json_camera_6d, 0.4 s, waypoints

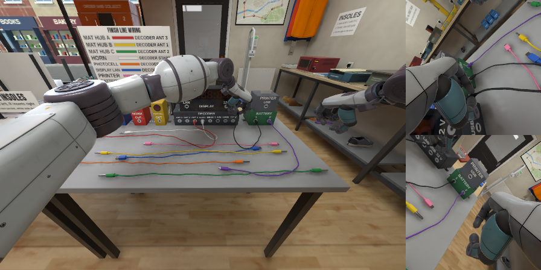R 482 -31 521, 25 71 66, -18 -63 75, 6, tips 24 39 133, 26 77 136, 8 55 93. L 179 -111 704, -3 64 77, -99 9 -11, 0, tips 23 -44 133, 27 -72 136, 9 -56 79. Base. Head 0 33. Camera 398, 0 -84 -55
{"right": {"position": [0.482, -0.031, 0.521], "rotation": [-0.951, 0.307, 0.037, -0.176, -0.635, 0.753], "gripper": 0.006, "thumb": [0.024, 0.039, 0.133], "index": [0.026, 0.077, 0.136], "middle": [0.008, 0.055, 0.093]}, "left": {"position": [0.179, -0.111, 0.704], "rotation": [0.136, 0.764, -0.631, -0.990, 0.087, -0.108], "gripper": 0.000, "thumb": [0.023, -0.044, 0.133], "index": [0.027, -0.072, 0.136], "middle": [0.009, -0.056, 0.079]}, "base": [0.000, 0.000, 0.000], "head": [0.000, 0.577]}

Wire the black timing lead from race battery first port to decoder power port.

{"right": {"position": [0.498, -0.024, 0.502], "rotation": [-0.968, 0.196, 0.155, -0.001, -0.623, 0.782], "gripper": 0.006, "thumb": [0.024, 0.039, 0.133], "index": [0.026, 0.077, 0.135], "middle": [0.008, 0.055, 0.093]}, "left": {"position": [0.185, -0.100, 0.728], "rotation": [0.053, 0.765, -0.642, -0.999, 0.040, -0.034], "gripper": 0.000, "thumb": [0.025, -0.051, 0.130], "index": [0.028, -0.064, 0.132], "middle": [0.009, -0.056, 0.079]}, "base": [0.000, 0.000, 0.000], "head": [-0.001, 0.577]}
